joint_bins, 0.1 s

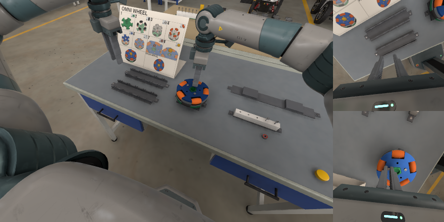R joints 95 -3 -93 71 -85 89 -27, 622 136 93, 0 0 -100, -98 -19 0, 9. L joints 113 73 -99 108 100 -100 18, 510 475 183, 0 0 -100, -30 -95 0, 35. Torso joints 607. Base. Camera 122 37 524, 54 27 -80, 45 -89 0

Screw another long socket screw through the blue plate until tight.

129 128 126 128 130 126 171 0 128 128 128 128 128 128 128 69 128 128 128 128
